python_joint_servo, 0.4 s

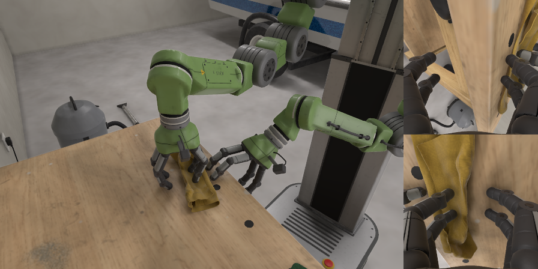R joints -5 33 39 39 122 145 155, 641 -148 898, 0 0 -100, 89 -46 0, 45, tips 18 -31 147, 18 31 147, -18 30 147, -18 -30 146. L joints -36 -4 16 104 150 79 -14, 537 -93 846, 68 -35 -65, 57 -29 76, 100, tips 18 58 147, 18 -58 147, -18 -58 147, -18 58 146. Torso joints 645. Camera 943 247 1364, -56 -59 -58, -71 70 -3
right.servo_j([-0.089, 0.578, 0.684, 0.681, 2.138, 2.524, 2.701])
right.gripper.move(0.045)
right.move_thumb(0.018, -0.031, 0.147)
right.move_index(0.018, 0.031, 0.147)
right.move_middle(-0.018, 0.030, 0.147)
right.move_ring(-0.018, -0.030, 0.146)
left.servo_j([-0.622, -0.065, 0.274, 1.821, 2.624, 1.379, -0.245])
left.gripper.move(0.100)
left.move_thumb(0.018, 0.058, 0.147)
left.move_index(0.018, -0.058, 0.147)
left.move_middle(-0.018, -0.058, 0.147)
left.move_ring(-0.018, 0.058, 0.146)
torso.move(0.645)

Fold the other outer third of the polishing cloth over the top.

right.servo_j([-0.089, 0.601, 0.696, 0.646, 2.119, 2.553, 2.680])
right.move_index(0.018, 0.030, 0.147)
right.move_middle(-0.018, 0.030, 0.146)
right.move_ring(-0.018, -0.030, 0.147)
left.servo_j([-0.622, -0.064, 0.274, 1.819, 2.624, 1.381, -0.246])
left.gripper.move(0.099)
left.move_thumb(0.019, 0.056, 0.147)
left.move_index(0.018, -0.059, 0.147)
left.move_ring(-0.018, 0.056, 0.146)
